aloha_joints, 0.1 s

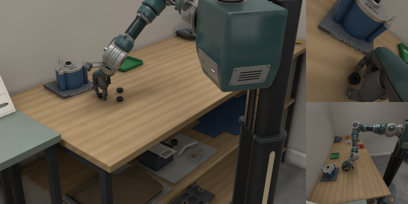R joints 34 93 -78 112 31 -62 122, 334 -520 15, 0 0 -100, 32 -95 0, 27, tips 15 17 124, 15 76 125, 6 44 75, -10 40 66, -22 39 60. Torso joints 743. Base. Camera 514 959 731, -23 -86 -45, -97 26 1
[0.597, 1.631, -1.360, 1.958, 0.533, -1.081, 2.130, 0.28, 0.015, 0.017, 0.124, 0.015, 0.076, 0.125, 0.006, 0.044, 0.075, -0.010, 0.040, 0.066, -0.022, 0.039, 0.060, 0.743, 0.000, 0.000, 0.000]

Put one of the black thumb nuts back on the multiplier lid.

[0.597, 1.630, -1.360, 1.958, 0.532, -1.082, 2.131, 0.27, 0.015, 0.019, 0.124, 0.014, 0.076, 0.126, 0.006, 0.044, 0.075, -0.010, 0.040, 0.067, -0.021, 0.039, 0.060, 0.743, 0.000, 0.000, 0.001]
